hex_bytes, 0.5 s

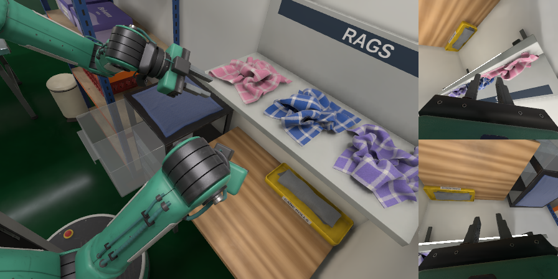R 74 408 271, 33 77 55, -86 1 50, 33. L 24 341 477, 85 49 17, 12 -49 86, 34. Base. Camera 1575, 7 76 65, 100 -9 0

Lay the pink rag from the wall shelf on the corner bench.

7FD804802800800800B217E79CC81392EAA8436B10800800800
